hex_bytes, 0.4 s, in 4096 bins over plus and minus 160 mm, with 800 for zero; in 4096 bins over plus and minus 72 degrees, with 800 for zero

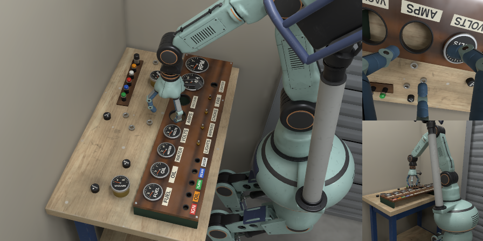R 12 981 900, 0 100 0, -50 0 -87, 79, tips 0 -47 146, 42 24 146, -42 24 146. Camera 1084, 4 75 66, 100 -5 0

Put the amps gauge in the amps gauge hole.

48C3F286F7FB7F965E7BF80080F8008017F4802800800800
